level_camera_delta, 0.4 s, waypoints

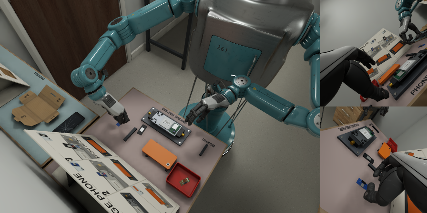R -153 707 436, 0 100 -2, 81 -1 -58, 9, tips 18 29 106, 18 64 107, 6 43 74. L 145 659 409, -55 73 -40, 59 68 43, 72, tips 15 -3 124, 21 -90 125, 4 -90 126. Base. Camera 739, 2 81 58, 100 -2 0

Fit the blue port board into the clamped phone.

R492518508502499500499t500500500i500500500m500500500 L500499499500500499501t500500500i500500500m500500500 B500500500
